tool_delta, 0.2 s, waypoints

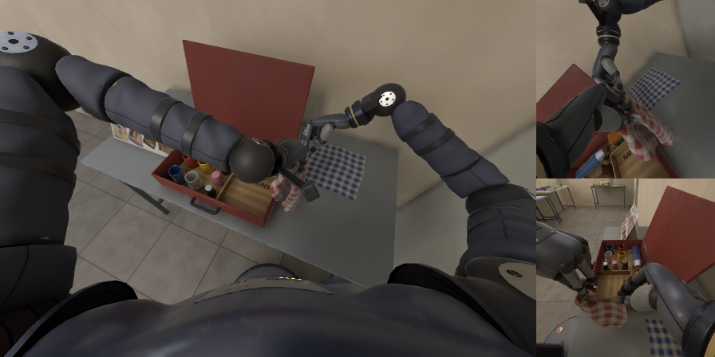R 118 409 352, -39 81 -45, -75 0 66, 0, tips 12 40 125, 21 48 125, 5 50 126, -10 43 56, -22 41 51. L 71 404 276, 11 98 14, -61 18 -78, 0, tips 17 -42 125, 26 -55 126, 4 -49 126, -10 -43 56, -22 -42 51. Base. Head -3 58. Camera 727, 0 85 53, 100 0 0

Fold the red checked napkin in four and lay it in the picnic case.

R500500499500500500500t507535483i498485493m499483490r500500500l501499500 L500502500500500501500t501475489i495514494m501512493r500500500l500500500 E500499
